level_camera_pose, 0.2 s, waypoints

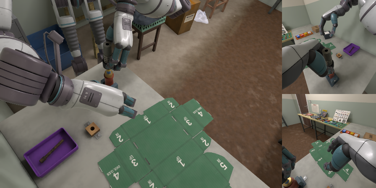R -22 453 273, 21 88 43, 93 -5 -37, 50, tips 21 23 153, 30 93 155, 6 93 155. L -63 492 467, -37 91 -19, -41 2 91, 33, tips 21 -29 153, 30 -83 155, 6 -82 154. Base. Camera 1491, 9 83 55, 99 -11 0
R494613318521588543593495463050t500500500i500500500m500500500 L484623367463591481459502591033t500500500i500500500m500500500 B500500500

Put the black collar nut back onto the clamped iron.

Ri500501500 L485625367463591481459503591019t504465489i499524492m501511496
